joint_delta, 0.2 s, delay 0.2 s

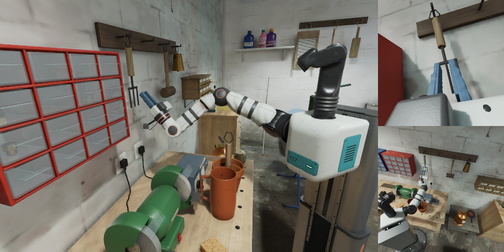R joints -47 132 77 -18 -90 156, 555 -477 490, 49 -47 73, -69 -72 0, 18. Torso joints 830. Camera 688 414 612, -35 -89 -30, -93 37 -4

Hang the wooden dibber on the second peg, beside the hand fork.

R511494516486495490500
